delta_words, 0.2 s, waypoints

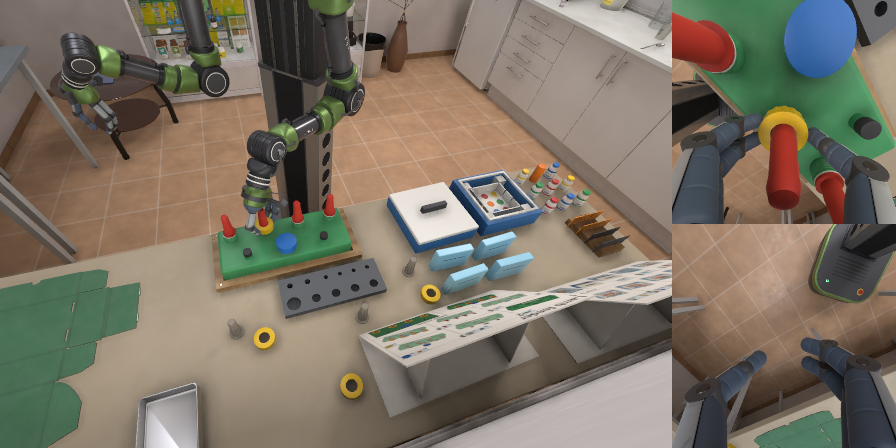R -712 602 855, 0 100 0, 99 0 -14, 37, tips 0 -28 146, 12 27 147, -12 26 147. L -184 718 576, 0 100 0, -43 0 -90, 46, tips 0 32 145, 12 -31 147, -12 -31 147. Base. Camera 814, 3 78 63, 100 -4 0

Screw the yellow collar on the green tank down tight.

R right 0 tipaway 0 open 1t500499500i500500500m500500500 L left 1 up 1 ccw 14 open 4t500501500i500497500m500497500 B500500500
